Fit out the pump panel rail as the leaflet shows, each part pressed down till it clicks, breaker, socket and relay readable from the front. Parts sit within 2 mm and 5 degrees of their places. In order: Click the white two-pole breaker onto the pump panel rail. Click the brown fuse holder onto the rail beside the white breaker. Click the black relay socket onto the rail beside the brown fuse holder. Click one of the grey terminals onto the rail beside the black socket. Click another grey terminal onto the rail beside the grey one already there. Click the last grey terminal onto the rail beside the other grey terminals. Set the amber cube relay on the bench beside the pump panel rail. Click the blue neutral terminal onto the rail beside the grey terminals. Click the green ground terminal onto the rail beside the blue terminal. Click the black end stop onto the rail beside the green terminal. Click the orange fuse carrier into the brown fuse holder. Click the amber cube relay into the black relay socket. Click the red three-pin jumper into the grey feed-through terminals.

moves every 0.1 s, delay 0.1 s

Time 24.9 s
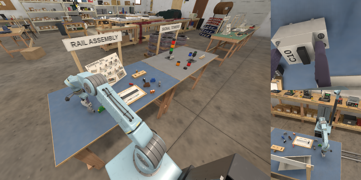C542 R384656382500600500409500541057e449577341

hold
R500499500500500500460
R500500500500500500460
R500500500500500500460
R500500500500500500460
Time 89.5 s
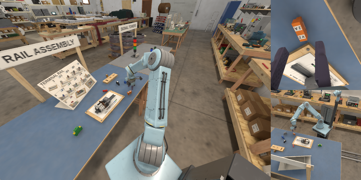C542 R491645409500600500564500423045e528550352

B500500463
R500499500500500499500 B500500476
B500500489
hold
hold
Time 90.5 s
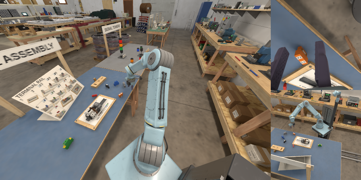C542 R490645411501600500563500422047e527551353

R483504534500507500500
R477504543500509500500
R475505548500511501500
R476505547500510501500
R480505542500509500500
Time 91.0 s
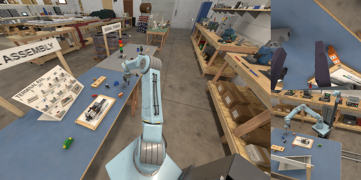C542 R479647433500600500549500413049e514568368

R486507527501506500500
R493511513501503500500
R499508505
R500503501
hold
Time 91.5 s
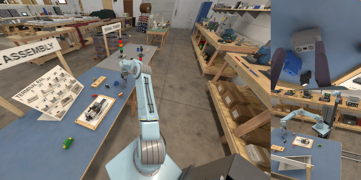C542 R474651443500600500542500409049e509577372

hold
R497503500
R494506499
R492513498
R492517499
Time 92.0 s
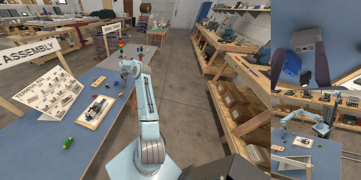C542 R472653442500600500542500409049e508578373

R494516500
R497510501
R500505501
hold
hold
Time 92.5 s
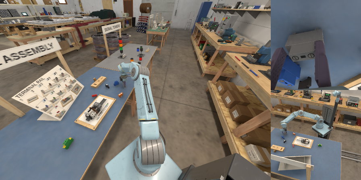C542 R470659442500600500542500409049e506581374

R500500500500500500460
R500500500500500500460
R500500500500500500460
R500500500500500500460
hold
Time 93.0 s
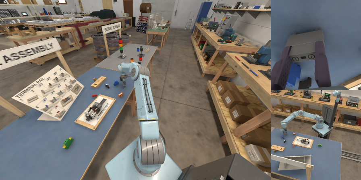C542 R470659442500600500542500409036e506581374

hold
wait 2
R500494500
R499488498500499500500
R494484490500496500500
R487484481500493500500
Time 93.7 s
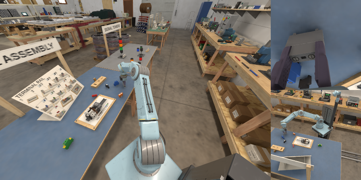C542 R470656442500600500543500410036e506580373

R478488468500489500500e500477488
R471493458500486500500
R468495453500484500500
R466495450499483500500
R466496450500482500500
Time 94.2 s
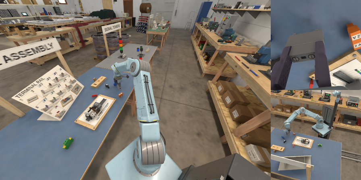C542 R456650421500600500565500424036e504564364

R467496451500482500500
R467495451500483500500
R466495451500483500500e487488487
R467496451499484500500
R470497454499484500500
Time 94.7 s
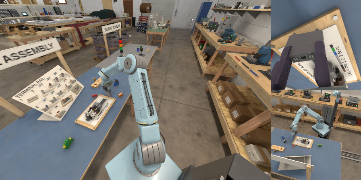C542 R437648393500600501586500449036e497556356

R473497461500486500500
R480499471500490500500
R489504483500494500500
R495508493
R498507498
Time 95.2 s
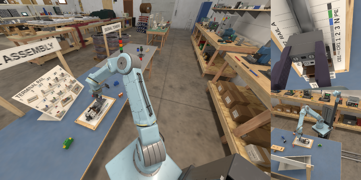C542 R426649377500600501594500467036e491555352

hold
hold
hold
R499501497
R498503495
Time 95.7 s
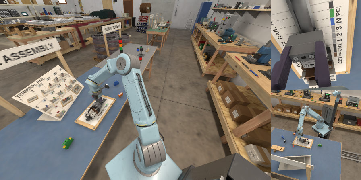C542 R426650376500600501594500467036e490555352

R498505494
R499506495
R499506497
R499506499
R500506500
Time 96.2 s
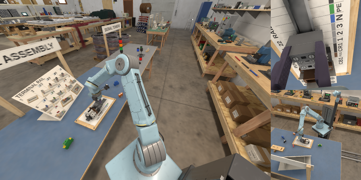C542 R425653374500600501594500467036e489556352

R500506500
R500506500
R500507500
R500507500500500500500
R500506500
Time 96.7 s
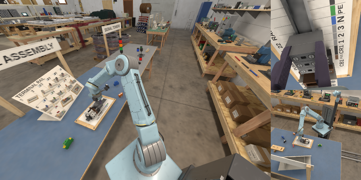C542 R425655374499600501594501467036e488557353

R500502500
R500498500
hold
R500497500
hold
hold
R500500500
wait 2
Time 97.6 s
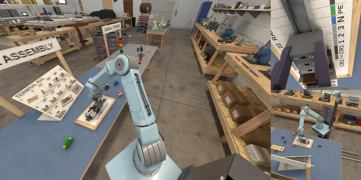C542 R425654374500600501594501467036e488556353

hold
R500500500500500500515
R500500500500500500509
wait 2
R500498500
R501495500
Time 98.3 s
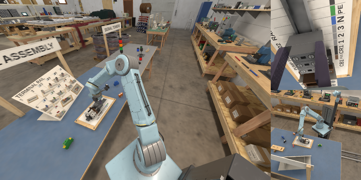C542 R425654374500600500594501467045e489556353

R502491499
R502488499
R499487504501499501500
R493486516504496503500
R488489529509492505490
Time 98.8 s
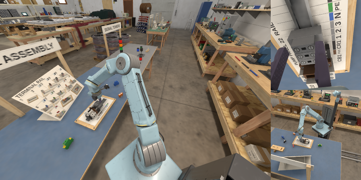C542 R425649375499600501595502468045e490554351

R482494543514488508500
R477498553518485509500
R474499559521484509500
R472498563523483509500
R472497563524483508500
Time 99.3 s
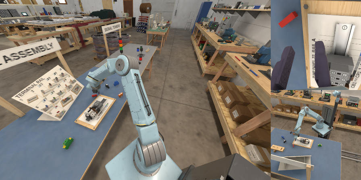C542 R413646402480593530598522497035e487560356

R472497564525484507500e488524514
R472497562526485506500e485527514
R473497563527485505500
R473497562528487504500
R473496562528488503500
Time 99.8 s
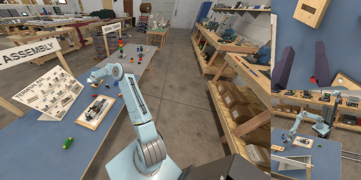C542 R398644437458568560590523537035e477576363

R474496556526490502500
R478496550524492501500
R480497542520494501500
R486498533515496501500
R491498523511497500500
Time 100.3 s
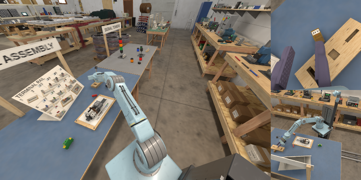C542 R386642463446538575582505556035e465601367

R493498514507498500500
hold
R498500502501500501500
hold
hold
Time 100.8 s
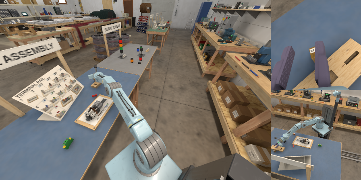C542 R384641468444531577581501559035e462608366

hold
hold
R500503500e503504502
R500510500e503511502
R501519500e501518501
R500523500e500522500
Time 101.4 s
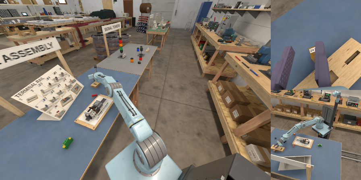C542 R384642468444531577581501559035e463611367

R501524500e500523500
R500520500e500521500
R500514500e500515499
Re500506499
hold
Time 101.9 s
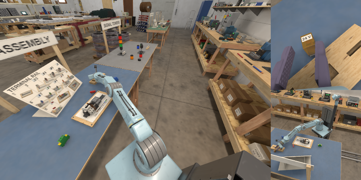C543 R384641468444531577581501559035e463609367

hold
hold
hold
hold
R499501501501500499500
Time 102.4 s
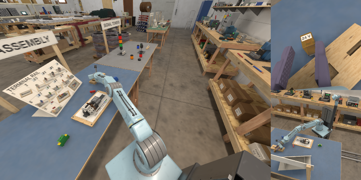C542 R384641468444531577581501559035e463609367

R498502502502500499500
R497503503502499500500
R497503503502499500500
R497501503502500500500
R497501502e499514502
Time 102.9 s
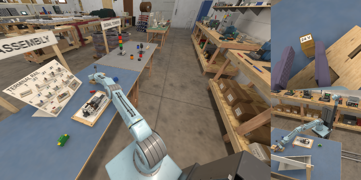C542 R383642470444528578581498559035e460614366

R497500502e502516503
R498500502500499500500e502516504
R498500502e499516501
R499500502e497514498
R497499501e494515495
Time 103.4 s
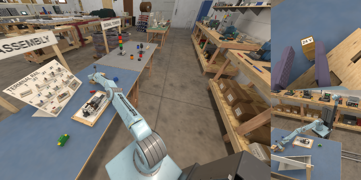C542 R382642470443528577580498559035e461620367

Re491517493
R500501501
hold
hold
hold
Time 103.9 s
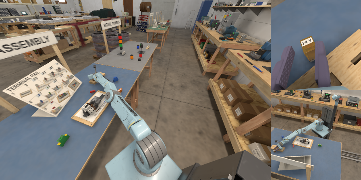C542 R382642471443528577580498560035e458626365

hold
R499498500
R499497500
R500496500
R499496500
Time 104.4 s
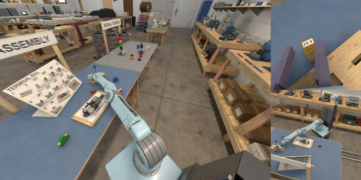C542 R381641471443528577580498560035e458625365

R498497499501500500500e500498499
R496499498502500500500e499499499
R496501498502500500500e499500499
R496501498502500500500e499501498
R496500498502500500500e498501498
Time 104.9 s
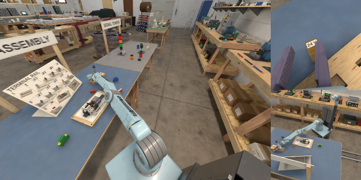C542 R380641470443526578580496560035e457625364

R496500498502500500500e498500499
Re499500499
hold
hold
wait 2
R500501500
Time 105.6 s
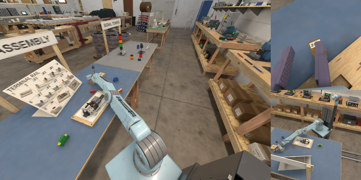C542 R379641469443524579580495560035e457625364

hold
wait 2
R500501500
hold
R500501500
hold
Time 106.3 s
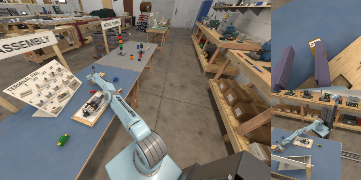C542 R379642469443524579580495560035e457626364

R500501500
hold
R500501500
R500500500
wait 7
R500501500
hold
R500501500499500500500
hold
R500500499499500499500
R500500499498500498500
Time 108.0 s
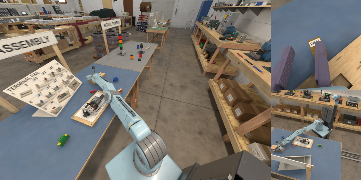C542 R379642469443526578580495560035e457625364

R501500499
R501500500498499499500e501499501
R501500500498500498500e501499499
R502501500498500498500e500499501
R501501499498500498500e499499501
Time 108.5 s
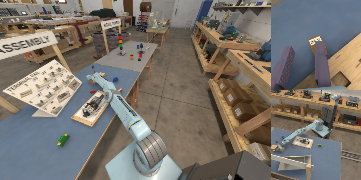C542 R379642469444530577580495560035e458623365

R501500500498500499500
R501500499498500499500
R502500499498500498500e499500498
R501500499498500498500e497502498
R500501499498500499500e498501499
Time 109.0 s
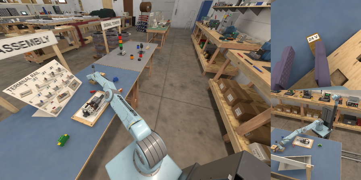C542 R380642468445535576580495560035e457623364

Re499500501
R501500500
hold
Re499501499
Re498503498
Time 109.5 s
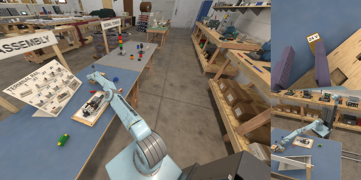C542 R380642468445536576580495560035e458622365

Re497503498
Re497503498
hold
R500498500
R499497500e495504498
R499498501502500502500e497505499
R497500502503500503500e500503501
R498500502504500503500e501502501
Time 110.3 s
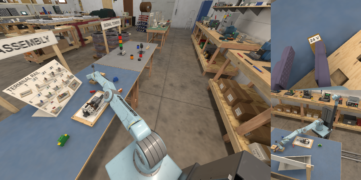C542 R380641468444533576580496560035e457623364

R497500501504500503500
R498501501503500503500
R499500501503500503500
hold
hold
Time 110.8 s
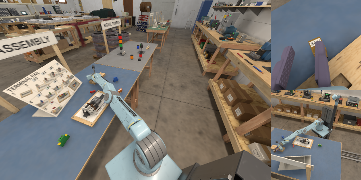C542 R379644469443525578580496560035e456628363

R499502500
hold
hold
hold
hold
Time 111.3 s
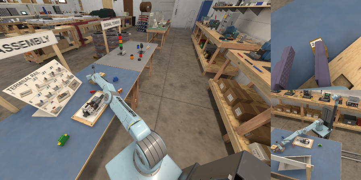C542 R378641469443525578580496560035e456627363

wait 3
R500501500
hold
R500501500
hold
R500501500
R500501500
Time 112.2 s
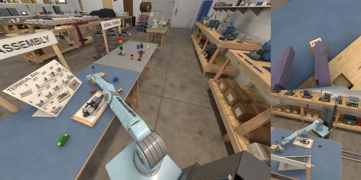C542 R378642469443525578580496560035e456627363

R500501500
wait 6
R500501500
hold
R500502500
hold
hold
R500502500499500500500
hold
R501502500498500499500
hold
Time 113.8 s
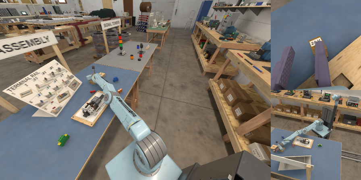C542 R379642469443525578580497560035e456627363

R501502500498501499500
R500502499498501499500
R500502499498500498500
R501502499498500498500
R501502500498500499500e499501499
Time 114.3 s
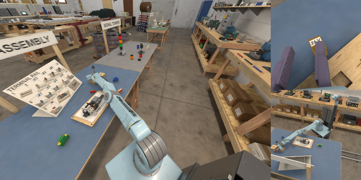C542 R379642469444530577580497559035e457625364

R501502500498500499500
R501502499497501499500
hold
R501502499498500499500
R501502499498500499500
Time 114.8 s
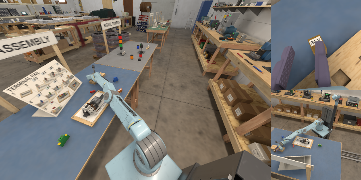C542 R380642468445533577581498559035e457624364

R501502500
hold
hold
R500502500
Re498504498
R500502500499500499500
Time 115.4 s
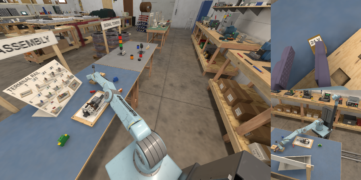C542 R380642468445534577581498559035e457624364

R501502499498501499500
R501502499498501499500
R501502499498500499500e500500499
R502502499498500499500
R501502499498501499500
